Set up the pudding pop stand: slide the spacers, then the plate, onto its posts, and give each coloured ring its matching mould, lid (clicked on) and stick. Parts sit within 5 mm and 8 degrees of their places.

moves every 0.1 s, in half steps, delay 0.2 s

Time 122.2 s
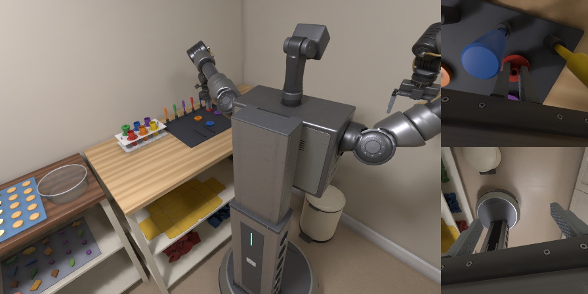C536 R671622451500600500578500437110e675546389 L468682611500600500575500567015e468578554

L500498500
L500484500
L498466496
L486456485
L471456469500498500500
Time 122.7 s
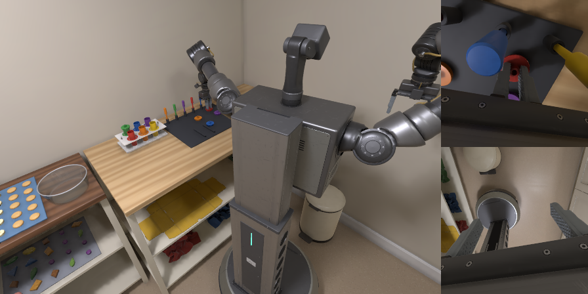C536 R671622451500600500578500437110e675546388 L468681611500600500575500567015e468578554

L449462451500490502500
L431468435500480504500e440462446
L422474423500472504500e435464436
L417474418500468504500
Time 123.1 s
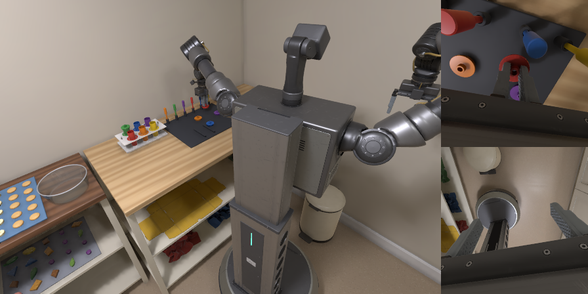C536 R671622451500600500578500437110e675546389 L461672604499600501572500570015e462571548

L417476418501468506500
L415474416501470506500
L415476416501472506500
L415476418500474504500
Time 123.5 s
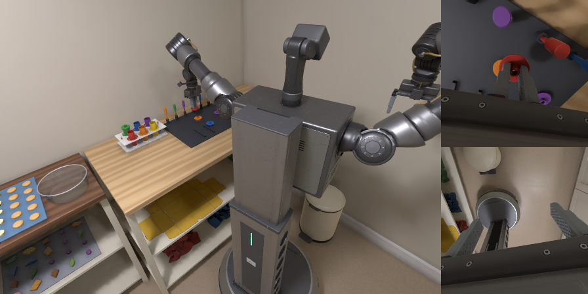C536 R671622451500600500578500437110e675546388 L444667589496600502556501583015e448565534

L413476418501474506500
L415476418501474506500
L417474418500474504500
L417474418500474504500e486472437
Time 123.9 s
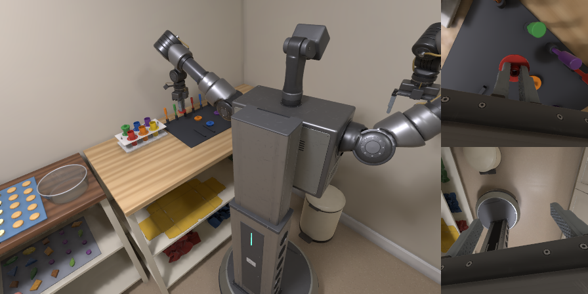C536 R671622451500600500578500437110e675546388 L427663573493600502540501592015e439559520

L415476418500474504500
L417476418501474506500
L415476418501472506500
L415476418501472506500
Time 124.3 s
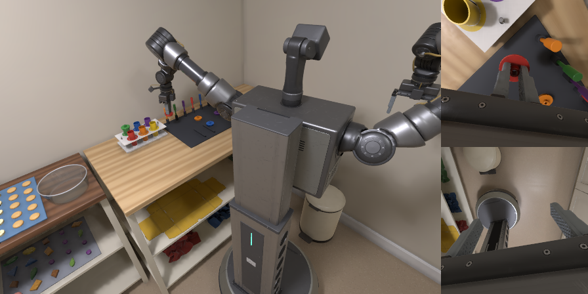C536 R671622451500600500578500437110e675546388 L413659559490600501525501597015e435554507

L415476418500474504500
L415476418500472504500
L417480418501468506500
L418484420501466506500
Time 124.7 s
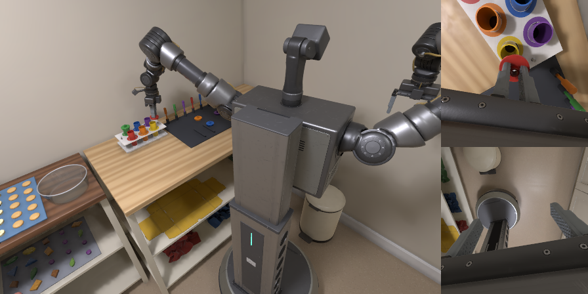C536 R671622451500600500578500437110e675546388 L394653540487599499504501600015e433551495

L420492422501472506500
L424500425500478504500
L444514445
L467522469500496502500
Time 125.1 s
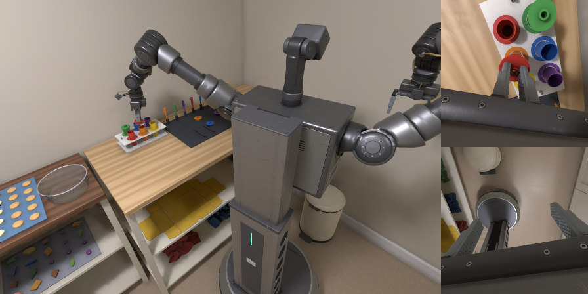C536 R671622451500600500578500437110e675546388 L378651525484599497483500599015e430552486

L487518489
L496508496
hold
hold
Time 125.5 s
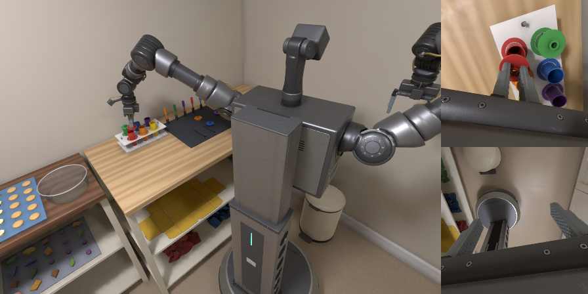C536 R671622451500600500578500437110e675546388 L371654519483599497480500598015e427555483

hold
L494508499
L488516497
L486522497
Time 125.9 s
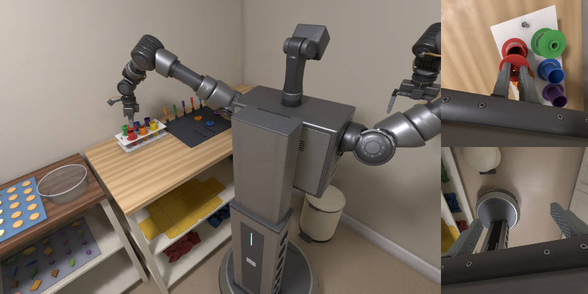C536 R671622451500600500578500437110e675546388 L371654519483598497480500598015e427555483

L490520499
L494514499
L496506498
L494502499
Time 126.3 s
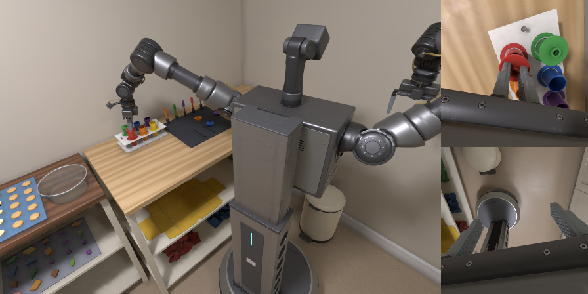C536 R671622451500600500578500437110e675546388 L369658518483599497480500598015e425558484

L492502499
L494502499501500492500
L496504500502500484500
L498506500504500476500
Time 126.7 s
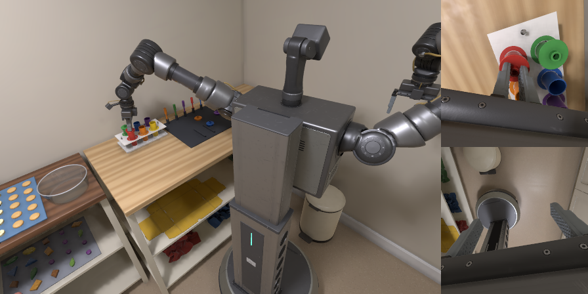C536 R671622451500600500578500437110e675546388 L368659518483599497480500598015e424559484

L500506500506500475500
L500504500504500483500
hold
hold
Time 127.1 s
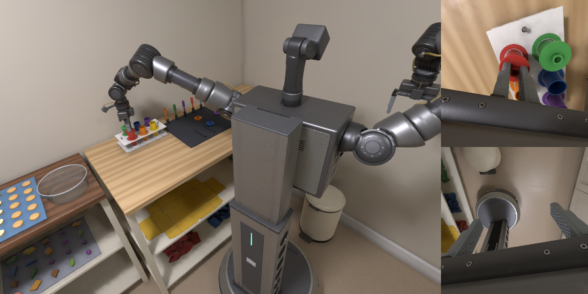C536 R671622451500600500578500437110e675546388 L367660518498600500480500598015e422564486

hold
hold
L500508500
L500516500
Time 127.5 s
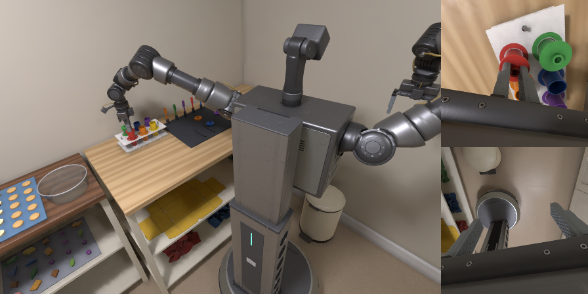C536 R671622451500600500578500437110e675546388 L367660518500600500480500598015e421565486

L498520500
L498526500
L498530502
L496534502
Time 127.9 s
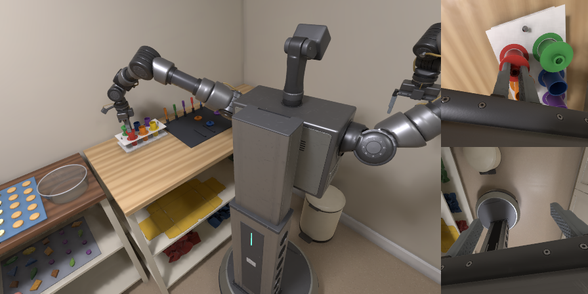C536 R671622451500600500578500437110e675546388 L367661518499600501480499598015e421566486

hold
hold
hold
L498522504
L500512502
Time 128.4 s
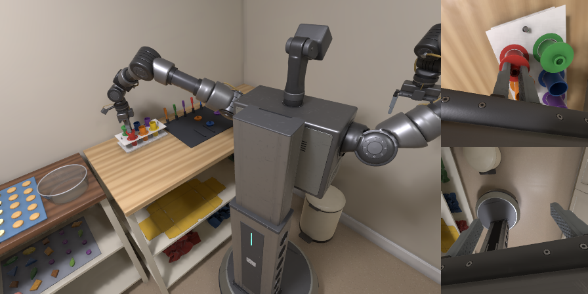C536 R672623451500600500578500437110e675546388 L367661518499600501480499598015e420567486

L500506502
L500502502498500498519
L502500500
L502500500500500500500
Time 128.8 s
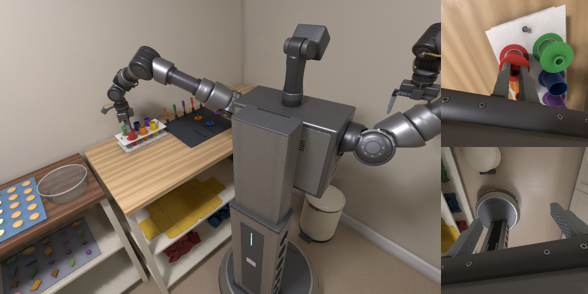C536 R671622451500600500578500437110e675546388 L367661518500600500480500598015e421566486

hold
L500498500
L500482500
L504462502
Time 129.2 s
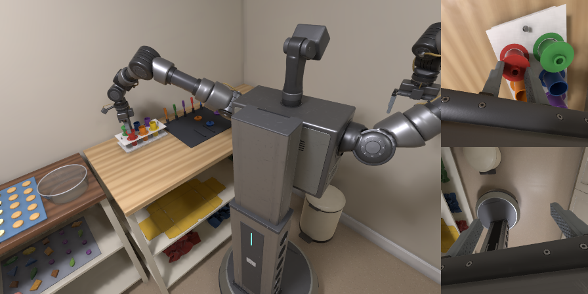C536 R671622451500600500578500437110e675546388 L367661518500600500480500598034e421565486

L525440512
L553432523
L580448534
L599476542
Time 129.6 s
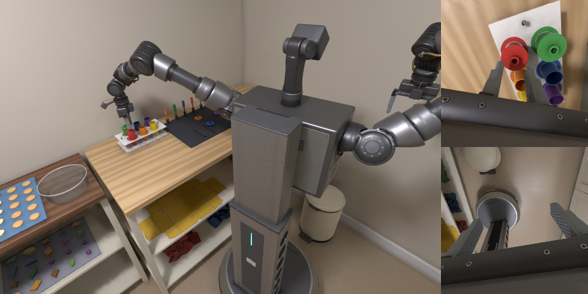C536 R670622451500600500578500437110e675546388 L369655519500600500480500598034e423561486

L606502550
L607516549
L607524549
L605528548
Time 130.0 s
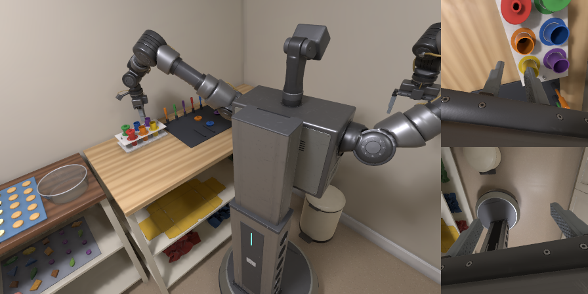C536 R671622451500600500578500437110e675546388 L387648526499600500480500598034e430552483

L607532548
L607532548
L605532548
L606532550
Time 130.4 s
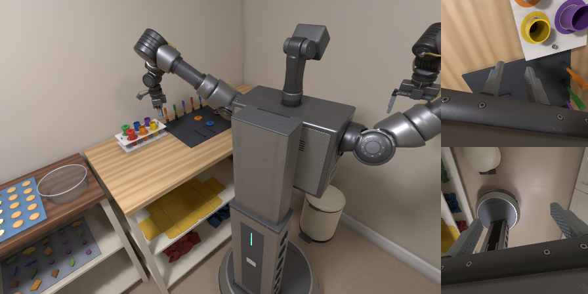C536 R671622451500600500578500437110e675546388 L408654536500600500480500598034e430551485

L607532549
L607532548
L607532548
L605532548
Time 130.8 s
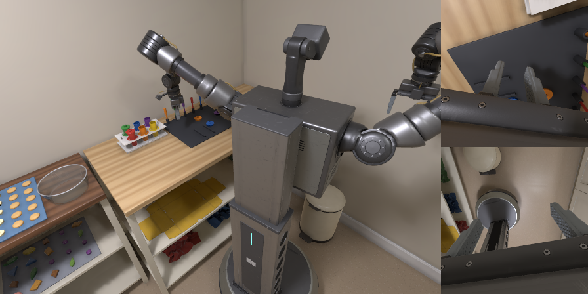C536 R671622451500600500578500437110e675546388 L431661546500600500480500598034e430553493

L605534548e514528581
L603534546
L603538546
L599540544
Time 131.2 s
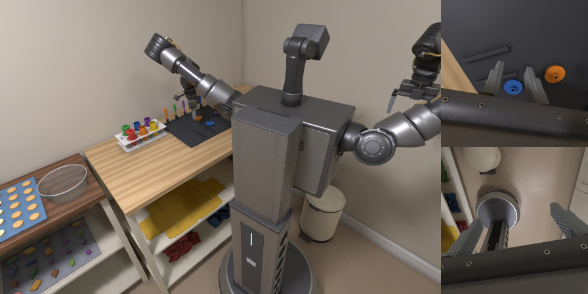C536 R671622451500600500578500437110e675546388 L452667555500600500480500598034e432559508

L574538533
L546530521
L521518508
hold
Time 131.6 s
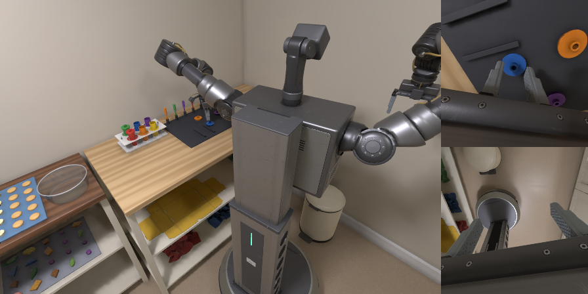C536 R671622451500600500578500437110e675546388 L469675563500600500480500598034e436568524

hold
hold
hold
L500510500
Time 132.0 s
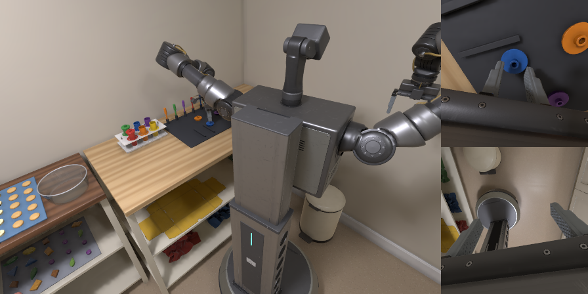C536 R671622451500600500578500437110e675546389 L471676563500600500480500598034e436571527

L500520500
L500526500
L500526500
L500522500
L500514500
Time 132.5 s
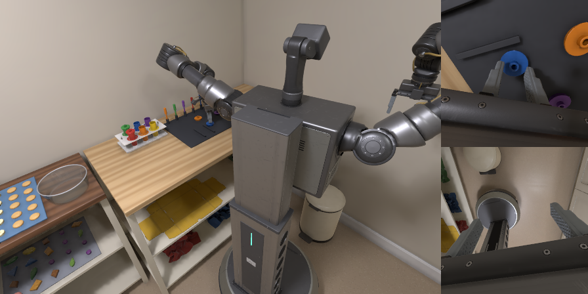C536 R671622451500600500578500437110e675546388 L471678564500600500480500598034e436573528

L500508500
hold
hold
L500500500500500500475
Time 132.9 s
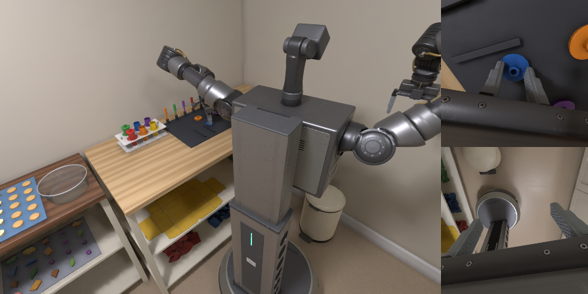C536 R671622451500600500578500437110e675546388 L471682564500600500480500598034e436576529

hold
hold
hold
hold
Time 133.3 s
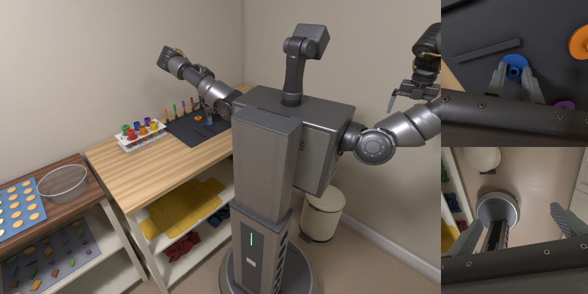C536 R671622451500600500578500437110e675546388 L471682564500600500480500598026e436576529

L500502500
L500492500
L500476500
L490460497
L471454493
